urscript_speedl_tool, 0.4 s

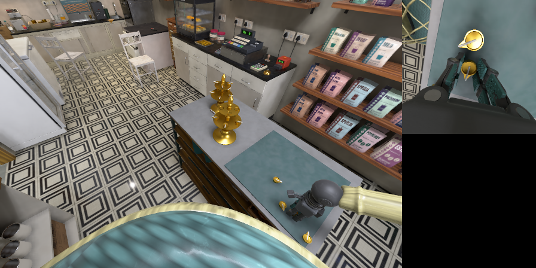R 427 747 197, 0 100 0, 73 0 68, 30. Base. Camera 1643, 0 74 67, 100 0 0

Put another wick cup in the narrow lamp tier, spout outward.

speedl(in_tool([0.020, 0.007, -0.105, -0.01, -0.01, -0.02]), a=5)
rq_move(198)
set_base([0.000, 0.000, 0.000])
